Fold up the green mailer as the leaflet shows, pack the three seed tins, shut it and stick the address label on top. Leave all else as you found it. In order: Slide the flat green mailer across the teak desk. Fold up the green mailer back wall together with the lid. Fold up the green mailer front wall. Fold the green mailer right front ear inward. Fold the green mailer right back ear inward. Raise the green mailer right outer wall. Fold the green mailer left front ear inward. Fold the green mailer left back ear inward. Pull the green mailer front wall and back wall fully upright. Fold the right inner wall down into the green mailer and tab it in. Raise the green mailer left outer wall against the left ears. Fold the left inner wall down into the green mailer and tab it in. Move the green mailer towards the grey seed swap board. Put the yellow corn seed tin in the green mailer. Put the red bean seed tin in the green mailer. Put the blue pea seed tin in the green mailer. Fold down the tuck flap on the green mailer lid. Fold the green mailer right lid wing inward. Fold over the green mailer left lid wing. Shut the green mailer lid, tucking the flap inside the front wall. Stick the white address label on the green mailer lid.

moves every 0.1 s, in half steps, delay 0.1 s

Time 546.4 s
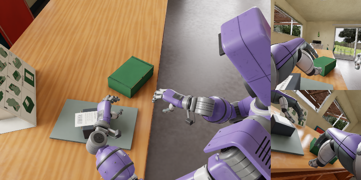C547 R535712425460587531431450553050t514514625i521579626m504580625r487580622e628725428 L489704419552553567537558427034t515478624i521429625m504429625r488428622e522706319

B471541478
B472540478
B473539479
B473539479
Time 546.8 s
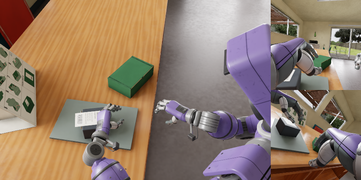C547 R537712408463587533436450558050t514514625i521579626m504580625r487580622e630725400 L490704405557553563531558424034t515478624i521429625m504429625r488428622e515706301

B473538479
B474537480
B475536481
B475536481
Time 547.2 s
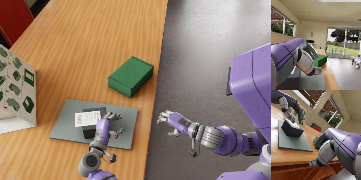C547 R538712393465587536439450562050t514514625i521579626m504580625r487580622e630725380 L491704393560553560526558423034t515478624i521429625m504429625r488428622e509706288

B476535481
B477533482
B478531483
B479529484
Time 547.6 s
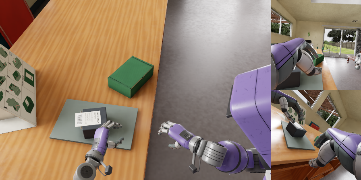C547 R538712382467587537442450564050t514514625i521579626m504580625r487580622e629725366 L491704384563553557522558421034t515478624i521429625m504429625r488428622e504706279

B480527485
B482526486
B483524487
B485521488
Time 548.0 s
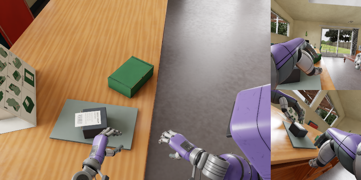C547 R537712371468587539445450567050t514514625i521579626m504580625r487580622e628725351 L491704376566553554519558420034t515478624i521429625m504429625r488428622e499706270

B487518490
B488517491
B489515492
B491512493
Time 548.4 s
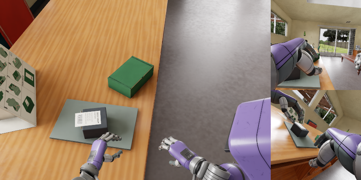C547 R537712363470587540448450569050t514514625i521579626m504580625r487580622e626725338 L490704369568553551516558420034t515478624i521429625m504429625r488428622e494706263

B493509495
B495507496
B497505498
hold
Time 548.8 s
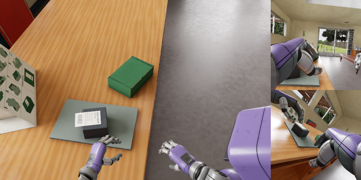C547 R536712361470587540448450570050t514514625i521579626m504580625r487580622e626725335 L490704367568553551515558420034t515478624i521429625m504429625r488428622e493706261

B500501499
B500503496
B500507494
B499511492
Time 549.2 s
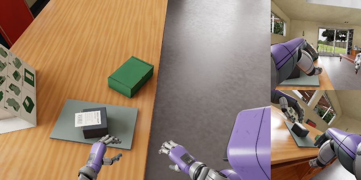C547 R536712361470587540449450570050t514514625i521579626m504580625r487580622e625725333 L490704368569553550514558419034t515478624i521429625m504429625r488428622e492706261

B499513489
B500516486
B500519484
B499521482
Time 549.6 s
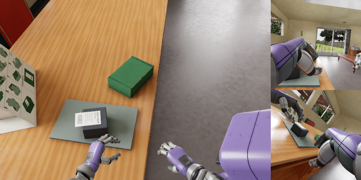C547 R535712360472587541452450572050t514514625i521579626m504580625r487580622e623725330 L488704368570553548512558419034t515478624i521429625m504429625r488428622e488706261

B499524479
B500527477
B500529476
B500530474
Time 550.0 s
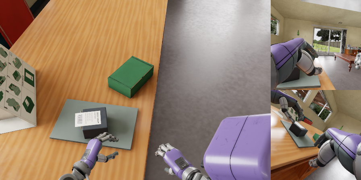C547 R531712358475587543457450575050t514514625i521579626m504580625r487580622e617725321 L486704370574553542506558418034t515478624i521429625m504429625r488428622e476706263

B499533472
B499535470
B500535470
B500536468
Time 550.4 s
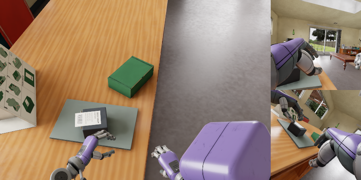C547 R528712356478587545463450578050t514514625i521579626m504580625r487580622e611725315 L483704372577553536499558418034t515478624i521429625m504429625r488428622e467706266

B500537468
B500538468
B500539467
B499538467
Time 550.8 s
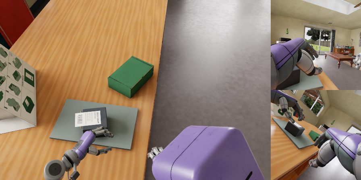C547 R522712355484587547472450582050t514514625i521579626m504580625r487580622e599725303 L480704375580553528490558419034t515478624i521429625m504429625r488428622e451706272

B499539466
B500538468
B500538468
B500538468
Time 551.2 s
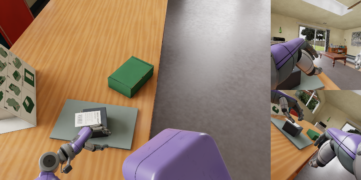C547 R518712354488587549479450584050t514514625i521579626m504580625r487580622e592725296 L478704378582553520483558420034t515478624i521429625m504429625r488428622e441706277

B500536469
B500535470
B499533472
B499531473
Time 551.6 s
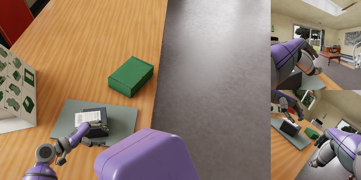C547 R513712354493587550488450586050t514514625i521579626m504580625r487580622e578725288 L475704382584553511475558422034t515478624i521429625m504429625r488428622e426706287

B500530474
B500527476
B500526478
B499523480
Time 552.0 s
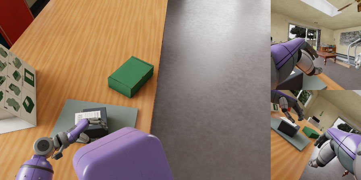C547 R510712354497587550494450586050t514514625i521579626m504580625r487580622e572725284 L474704384585553506469557424034t515478624i521429625m504429625r488428622e420706292

B499520483
B500517485
B500515488
B500512490
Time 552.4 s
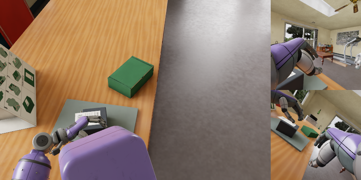C547 R507712354499587550499450587050t514514625i521579626m504580625r487580622e564725280 L473704387585553501465558426034t515478624i521429625m504429625r488428622e413706298

B500509492
B500505495
hold
hold
